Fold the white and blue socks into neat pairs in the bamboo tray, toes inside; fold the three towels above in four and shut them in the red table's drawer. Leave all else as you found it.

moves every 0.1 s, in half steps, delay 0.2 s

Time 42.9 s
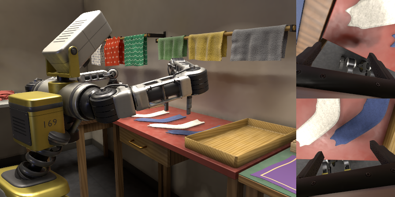C510 R532564520500600500578500437110e539519449 L448578595500600500578500437110e379531576

hold
E509497
E533490
E566480
E599470
E623462
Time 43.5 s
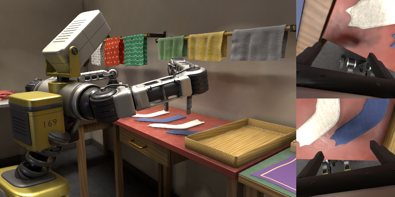C510 R532564520500600500578500437110e539519449 L448578595500600500578500437110e379531576

E634458
E630460
E610466
E578476
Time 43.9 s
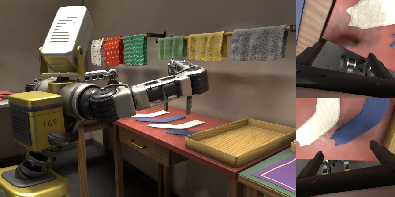C510 R532564520500600500578500437110e539519449 L448578595500600500578500437110e379531576

hold
hold
hold
hold
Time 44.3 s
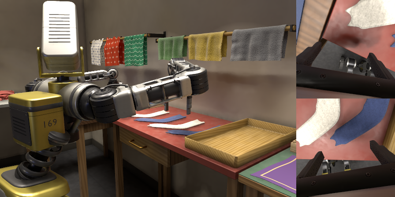C510 R532564520500600500578500437110e539519449 L448578595500600500578500437110e379531576

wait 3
E494496
E474485
E442468
E407450
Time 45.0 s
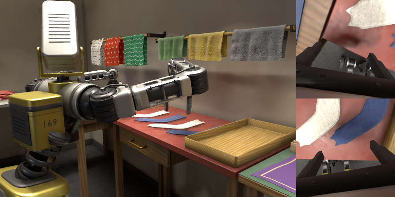C510 R532564520500600500578500437110e539519449 L448578595500600500578500437110e379531576

E380435
E365426
E365426
E379434
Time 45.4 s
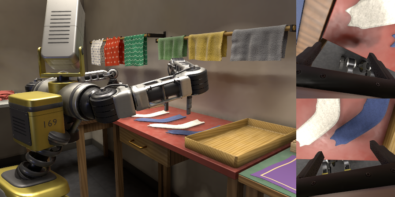C510 R532564520500600500578500437110e539519449 L448578595500600500578500437110e379531576

E407449
E443469
hold
hold
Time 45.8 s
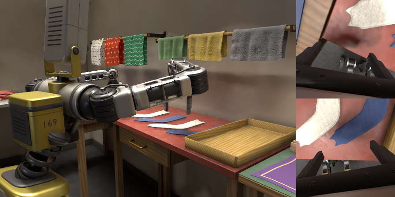C510 R532564520500600500578500437110e539519449 L448578595500600500578500437110e379531576

hold
hold
hold
hold
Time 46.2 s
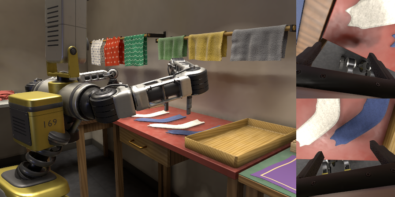C510 R532564520500600500578500437110e539519449 L448578595500600500578500437110e379531576

E498501
E482514
E453537
E418564
E389586
E375597
